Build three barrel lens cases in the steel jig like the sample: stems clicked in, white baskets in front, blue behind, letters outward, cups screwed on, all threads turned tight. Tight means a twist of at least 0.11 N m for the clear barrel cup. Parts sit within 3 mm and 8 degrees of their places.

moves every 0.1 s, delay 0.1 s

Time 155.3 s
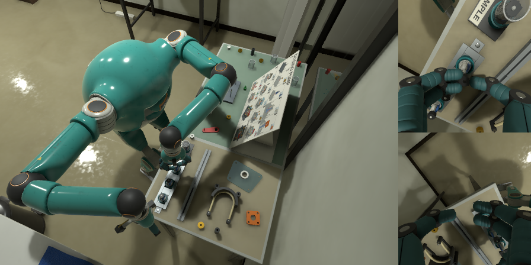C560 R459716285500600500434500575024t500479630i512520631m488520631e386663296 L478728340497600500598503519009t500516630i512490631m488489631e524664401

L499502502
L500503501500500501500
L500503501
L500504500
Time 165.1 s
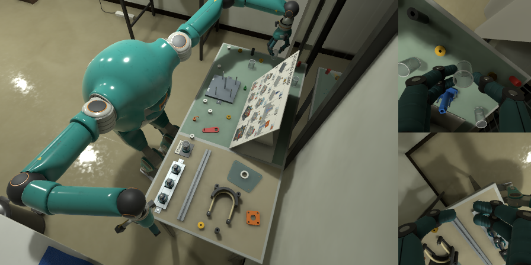C560 R459716285500600500434500575024t500479630i512520631m488520631e386663296 L601719500500600500598500520023t500520645i512480646m488480647e529662524

L467475458500498500500
L463483453
L461491451500498501500
L461496450500498501500e505503497
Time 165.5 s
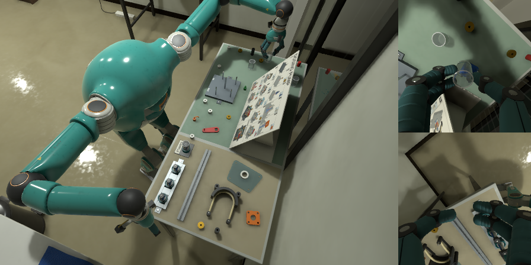C560 R459716285500600500434500575024t500479630i512520631m488520631e386663296 L585710480501600501597499523023t500520645i512480646m488480647e527660526

L461499450500498501500
L461500450499498501500
L461501450499497501500
L461501450499497501500
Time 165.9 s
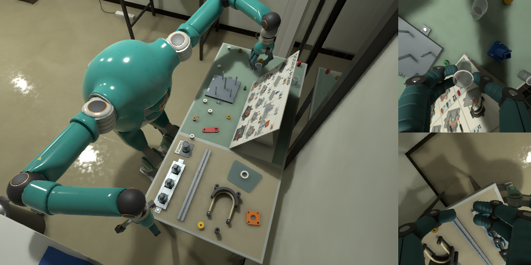C560 R459716285500600500434500575024t500479630i512520631m488520631e386663296 L569710458501600501597499526023t500520645i512480646m488480647e532661522

L461501450500497501500
L461500450500497501500
L462500450499497501500e527500463
L461501451499497501500
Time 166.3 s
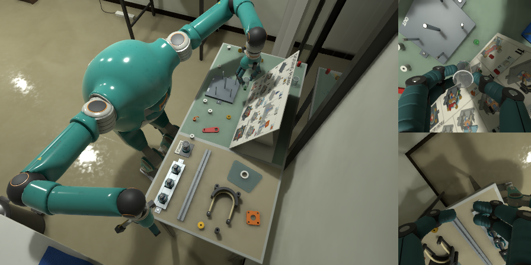C560 R459716285500600500434500575024t500479630i512520631m488520631e386663296 L552710436500600501595500530023t500520645i512480646m488480647e543662509

L461500451500497501500
L462500451500497501500
L462500450499497501500
L462500450499497501500e513496438
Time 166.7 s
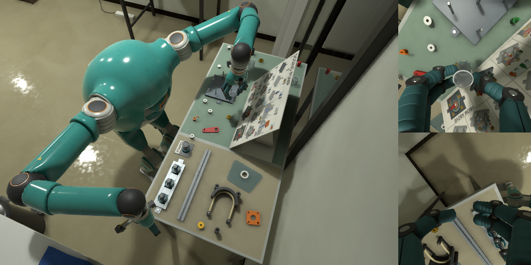C560 R459716285500600500434500575024t500479630i512520631m488520631e386663296 L536710414500600501594500534023t500520645i512480646m488480647e554662485

L462500450e507494436
L462500451499498500500e500494434
L462500451500497500500e495494436
L461500450500497501500
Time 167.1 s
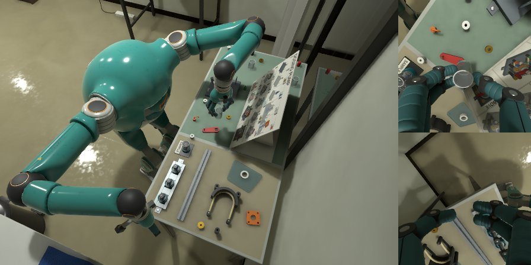C560 R459716285500600500434500575024t500479630i512520631m488520631e386663296 L519710391500600502593500538023t500520645i512480646m488480647e555660456

L461500450499497501500
L462500450499498500500
L462500451499498500500
L462501451
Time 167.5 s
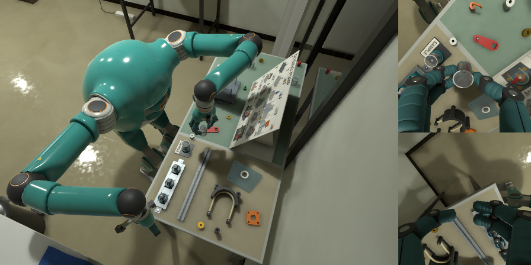C560 R459716285500600500434500575024t500479630i512520631m488520631e386663296 L502710369499600502591500542023t500520645i512480646m488480647e546658429

L463501453499498500500
L465503455
L470504460499499500500
L475505466
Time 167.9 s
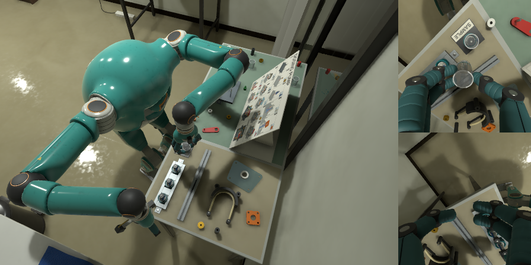C560 R459716285500600500434500575024t500479630i512520631m488520631e386663296 L487711349500600502590500544023t500520645i512480646m488480647e531658409

L480506473
L484508479
L490508487499499500500
L495507493
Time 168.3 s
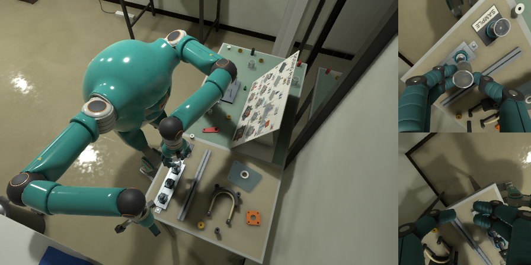C560 R459716285500600500434500575024t500479630i512520631m488520631e386663296 L480714340500600501590500544023t500520645i512480646m488480647e522660401

hold
hold
L500500500
hold
hold
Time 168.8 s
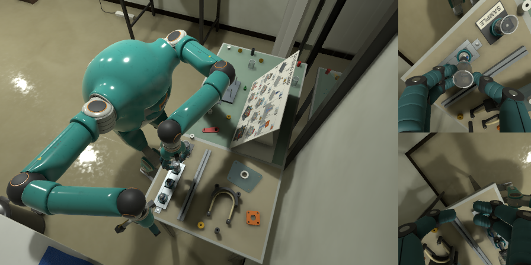C560 R459716285500600500434500575024t500479630i512520631m488520631e386663296 L480715339500600501590500544023t500520645i512480646m488480647e522661401

L499502504
L497505507499500500500m500514495
L497508507497500500500
L497510506496500499500
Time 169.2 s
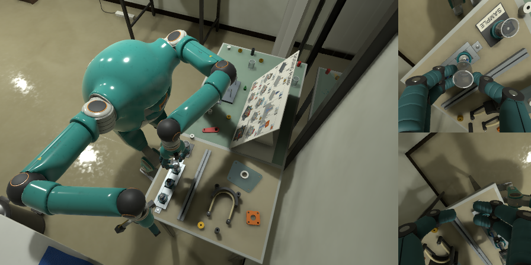C560 R459716285500600500434500575024t500479630i512520631m488520631e386663296 L479717341500600499590501544023t500520645i512480646m488480646e524661402

L499510504496500498500
L499510502496500499500
L499510502496500499500
L499509502497500499500
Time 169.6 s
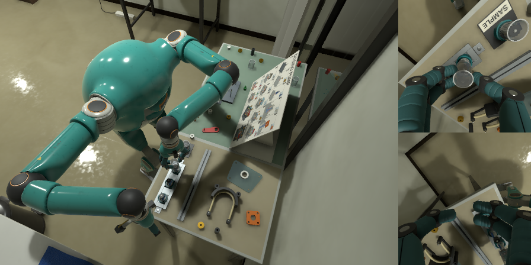C560 R459716285500600500434500575024t500479630i512520631m488520631e386663296 L478722342502600493590501544023t500520645i512480646m488480646e526662403

L499507501
L500505500
hold
hold
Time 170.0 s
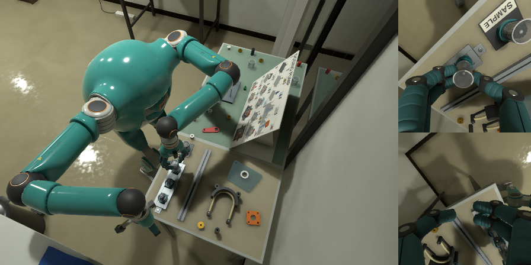C560 R459716285500600500434500575024t500479630i512520631m488520631e386663296 L478724342503600491590502545023t500520645i512480646m488480646e527663403

hold
L500503501498500499500
L500505501496500499500
L500505500
L500503500
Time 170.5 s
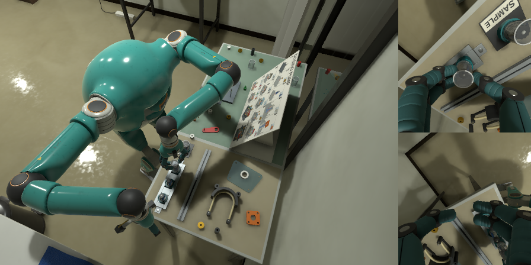C560 R459716285500600500434500575024t500479630i512520631m488520631e386663296 L478725343504599488590502544023t500520645i512480646m488480646e528664404

L500502500
hold
L500500500502500500500
L500500500504500501500
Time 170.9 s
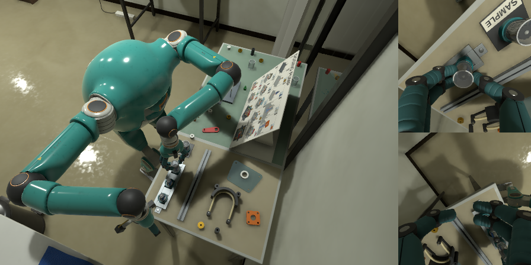C560 R459716285500600500434500575024t500479630i512520631m488520631e386663296 L478726343504599488590502544023t500520645i512480646m488480646e527664404

L500501498506500503500
L502502496507500504500
L502502496506500503500
L501503497504500502500
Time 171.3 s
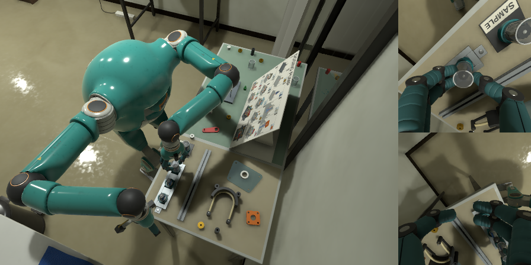C560 R459716285500600500434500575024t500479630i512520631m488520631e386663296 L478727342499600497589502545023t500520645i512480646m488480646e526667402

L501502499502500501500
hold
L500501500
hold
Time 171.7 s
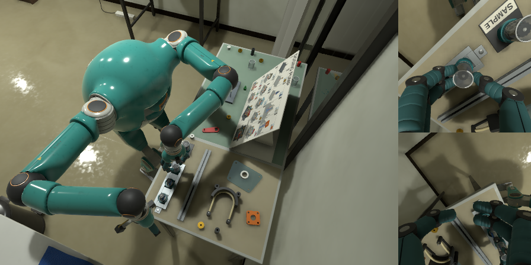C560 R459716285500600500434500575024t500479630i512520631m488520631e386663296 L479727341498600500589502545023t500520645i512480646m488480646e525667401

L500501500500502500500
L501501500500511500500
L501501499500522500500
L500501499500536500500
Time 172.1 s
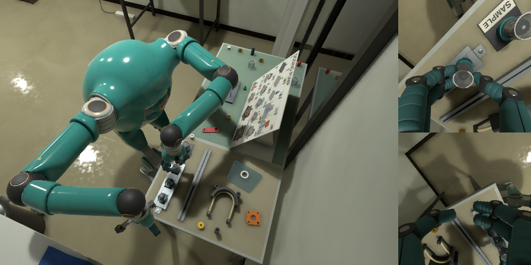C560 R459716285500600500434500575024t500479630i512520631m488520631e386663296 L479727341498600500594502534023t500520645i512480646m488480646e525668401

L500501499500548500500
L500501499499553500500
L500501499499555499500
L499501499500556499500
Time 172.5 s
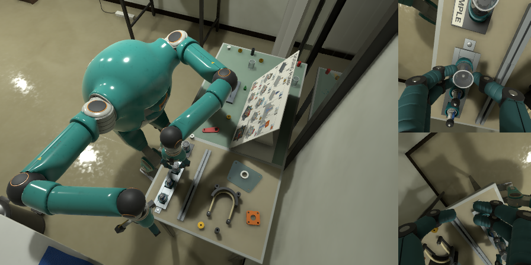C560 R459716285500600500434500575024t500479630i512520631m488520631e386663296 L479727341498600501593502464023t500520645i512480646m488480646e525670400

L499501499500556500500
L499501499500556500500
L499501499499556500500
L499501499499555500500
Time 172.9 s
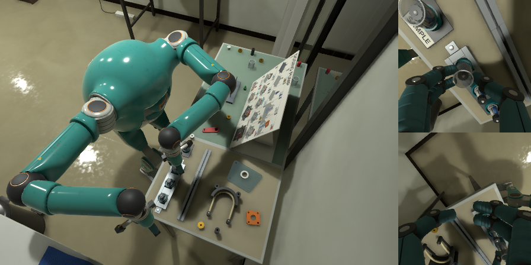C560 R459716285500600500434500575024t500479630i512520631m488520631e386663296 L478728341500600502535502406023t500520645i512480646m488480646e524672399

L500501500500556500500
L499501500500556500500
L499501500499555500500
L500500500499555500500
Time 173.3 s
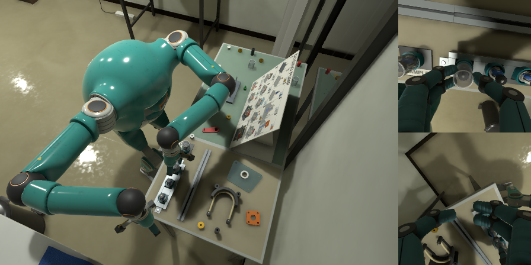C560 R459716285500600500434500575024t500479630i512520631m488520631e386663296 L478728341501600501453502412023t500520645i512480646m488480646e524674399

L500500500500556499500
L500501501500556499500
L500501501499556500500
L501501501499556500500
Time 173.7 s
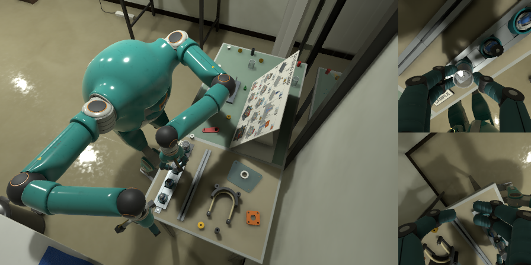C560 R459716285500600500434500575024t500479630i512520631m488520631e386663296 L478728341502600500403502476023t500520645i512480646m488480646e525675399

L501501501500555500500
L500501500500555500500
L501501500500556500500
L501500500500556499500
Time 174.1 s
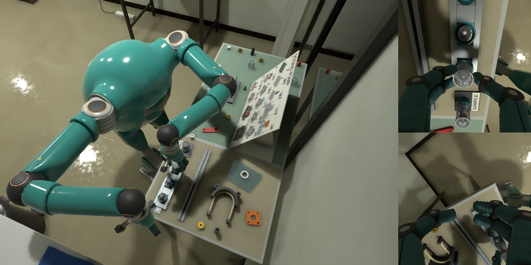C560 R459716285500600500434500575024t500479630i512520631m488520631e386663296 L478728341501600498417501556023t500520645i512481646m488480646e526677400

L501501500499556499500
L501501500499556500500
L501500500500554500500
L501500500500548500500
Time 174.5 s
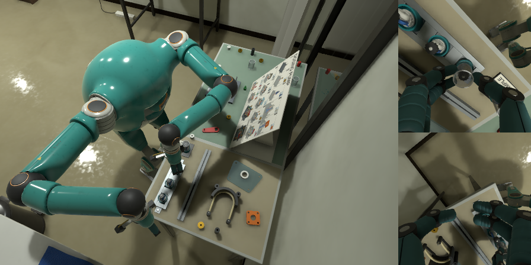C560 R459716285500600500434500575024t500479630i512520631m488520631e386663296 L478728342499600498487502599023t500520645i512480646m488480646e526678400

L500501500500540500500
L500501500500529500500
L500501499500519500500
L500500499500509500500
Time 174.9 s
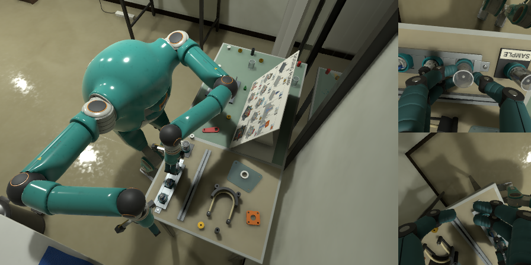C560 R459716285500600500434500575024t500479630i512520631m488520631e386663296 L478728342498600499539502592023t500520645i512480646m488480646e526679400

L500500500
hold
L501500500499500500500
hold
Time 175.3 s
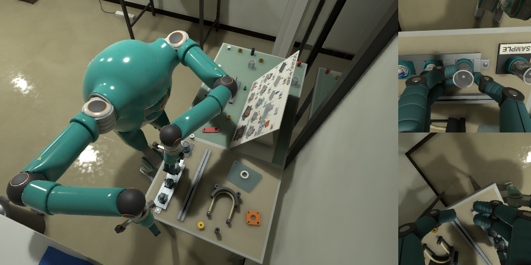C560 R459716285500600500434500575024t500479630i512520631m488520631e386663296 L478728342498600499543502590023t500520645i512480646m488480646e526679400

L500501500500500500500
Lt500489496i500508498m500510497
Lt500496499i500503499m500504499
Lt500501500i500499500m500499500
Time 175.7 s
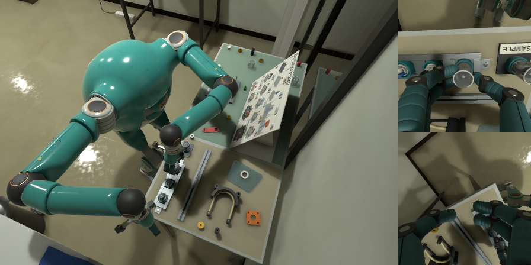C560 R459716285500600500434500575024t500479630i512520631m488520631e386663296 L478728342498600499543502590024t500521645i512480646m488480646e526679400

Lt500502500i500498500m500498500
Lt500503500i500497500m500497500
Lt500504500i500496500m500496500
hold
hold
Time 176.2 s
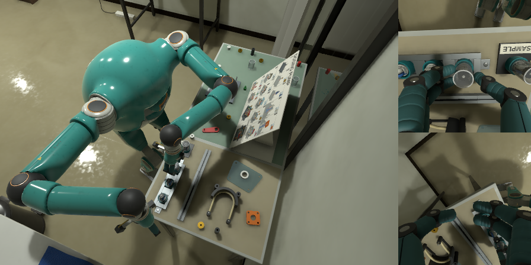C560 R459716285500600500434500575024t500479630i512520631m488520631e386663296 L478728342498600499543502590032t500525645i512476646m488476647e527679400

L500499500500498500500t500501500
L500499500500489500500t500501500i500499500
L500500500500478500500
L499500500500464500500
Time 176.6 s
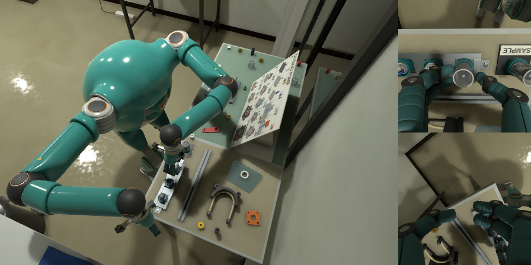C560 R459716285500600500434500575024t500479630i512520631m488520631e386663296 L478728342498600499533502594035t500526645i512475646m488475647e527679400

L499500500500452500500
L499500500500446500500
L499500499500444501500
L499500499500444501500
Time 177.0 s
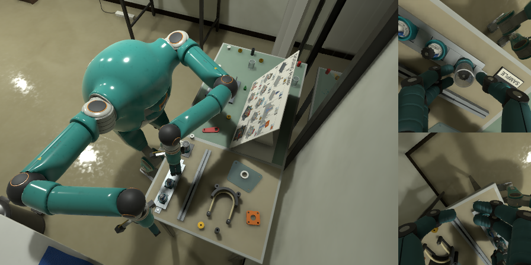C560 R459716285500600500434500575024t500479630i512520631m488520631e386663296 L478728342500600498462502592035t500527645i512474646m488474647e526678400

L499500499501444500500
L499500499501444500500
L499500500500443500500
L500500500500443500500
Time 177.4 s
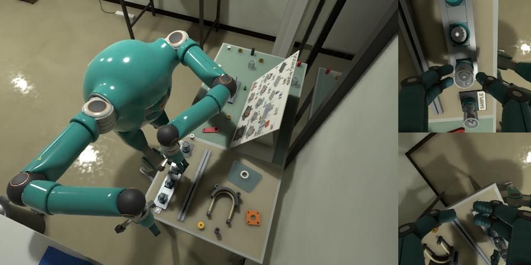C560 R459716285500600500434500575024t500479630i512520631m488520631e386663296 L478728341501600499405502532035t500527645i512474646m488474647e525676399

L500500499500444500500e498493500
L501500498500444500500
L501500499500444500500
L501501500500444501500
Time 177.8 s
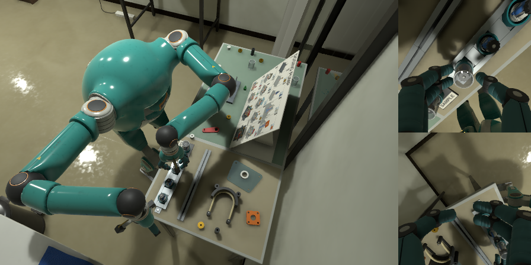C560 R459716285500600500434500575024t500479630i512520631m488520631e386662296 L478728341502600500413502450035t500527645i512474646m488474647e524674399

L501500499500443500500
L501500499501443500500
L500500500501444500500
L500500501500444500500
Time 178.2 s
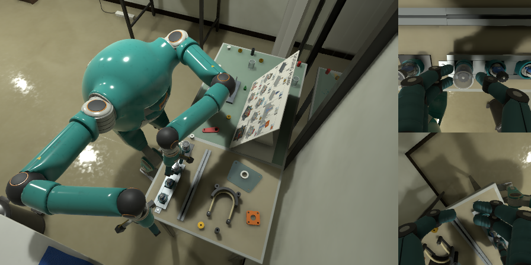C560 R459716285500600500434500575024t500479630i512520631m488520631e386662296 L478728341501600502481502402035t500527645i512474646m488474647e523673399

L501500500500445500500
L501500500500452500500
L501500500500461500500
L501500501500471500500
